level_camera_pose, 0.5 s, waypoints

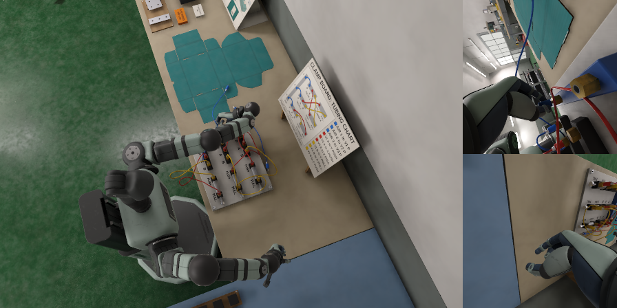R 159 1468 89, 72 67 -14, -43 60 67, 13, tips 13 22 105, 13 58 106, 5 36 62, -8 34 56. L -121 1533 684, -50 63 -60, 77 1 -63, 2, tips 12 -30 104, 13 -50 106, 6 -38 53, -8 -36 47. Base. Camera 2408, -4 94 34, 100 4 0
R540867272572567486457560567013t500500500i500500500m500500500r500500500 L470883421450563440577501437002t500500500i500500500m500500500r500500500 B500500500

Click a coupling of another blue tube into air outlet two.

Ri499500500m500500499r500501500 L469878421475569432571466439004t500503500i500498499
